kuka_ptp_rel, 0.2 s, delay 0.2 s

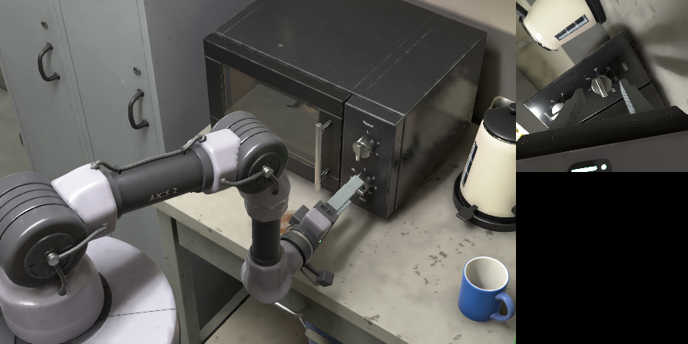R joints 61 94 88 21 -111 -33, 393 -506 98, 70 -71 -1, 25 26 -93, 62. Torso joints 337. Camera -745 -225 1297, 71 -7 -70, -12 -99 -3

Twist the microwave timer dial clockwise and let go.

PTP_REL {A1 1.80, A2 -0.52, A3 6.03, A4 2.96, A5 -8.27, A6 2.96}
